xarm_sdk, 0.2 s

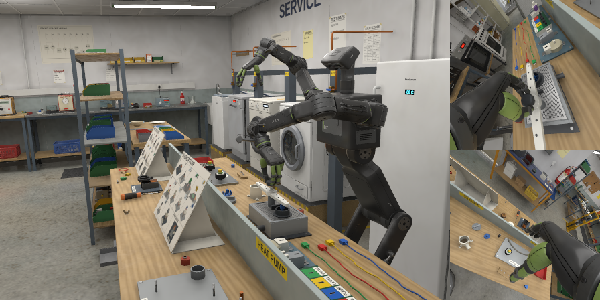R 381 -312 535, 0 0 -100, 100 0 0, 96, tips 15 -12 123, 21 106 124, 4 106 125, -13 107 122, -28 104 102. L 503 198 167, 0 0 -100, 24 -97 0, 24, tips 15 -26 124, 24 -64 125, 6 -65 125, -10 -43 56, -22 -42 51. Base. Camera 1106 1557 600, -29 -94 -20, -95 30 -3
right.set_servo_cartesian([380.9, -312.3, 535.3, -180.0, -0.2, 90.0])
right.set_gripper_position(850)
right.move_thumb(14.9, -12.0, 123.1)
right.move_index(21.1, 105.7, 124.2)
right.move_middle(3.9, 106.3, 125.3)
right.move_ring(-12.5, 106.7, 121.6)
right.move_little(-28.1, 104.4, 102.2)
left.set_servo_cartesian([503.3, 197.5, 167.4, 179.9, 0.1, 14.2])
left.set_gripper_position(209)
left.move_thumb(15.0, -25.8, 124.0)
left.move_index(23.6, -64.1, 125.2)
left.move_middle(6.3, -64.7, 124.9)
left.move_ring(-10.4, -42.5, 55.7)
left.move_little(-21.9, -41.9, 51.2)
base.move(0.0, 0.0, 0.0)

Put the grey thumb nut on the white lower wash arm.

right.set_servo_cartesian([380.7, -312.5, 535.3, -179.9, -0.1, 90.0])
left.set_servo_cartesian([502.5, 199.6, 160.4, 179.6, 0.1, 14.2])
left.set_gripper_position(77)
left.move_thumb(17.2, -45.8, 118.4)
left.move_index(21.9, -53.3, 122.0)
left.move_middle(5.8, -54.7, 120.7)
left.move_ring(-10.7, -42.8, 55.3)
left.move_little(-21.4, -41.5, 51.6)
